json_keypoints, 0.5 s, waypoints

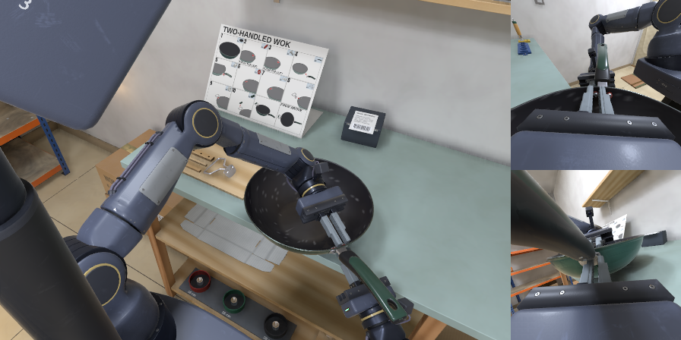R 440 -138 65, 59 76 28, 81 -57 -15, 7. L 457 -119 90, -58 -79 -22, -80 60 -4, 10. Base. Camera -65 -205 746, 64 38 -67, 52 -86 0
{"right": {"points": [369.6, -229.6, 32.2, 429.3, -130.7, 67.4, 451.2, -146.1, 63.2]}, "left": {"points": [526.5, -24.4, 116.0, 445.0, -109.6, 89.1, 469.1, -127.7, 90.3]}, "base": [0.0, 0.0, 0.000]}

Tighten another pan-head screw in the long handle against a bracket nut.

{"right": {"points": [370.3, -228.5, 33.2, 430.7, -130.2, 68.5, 450.6, -144.2, 64.7]}, "left": {"points": [528.7, -27.0, 114.2, 446.8, -110.3, 84.0, 465.0, -127.0, 91.8]}, "base": [0.0, 0.1, 0.000]}
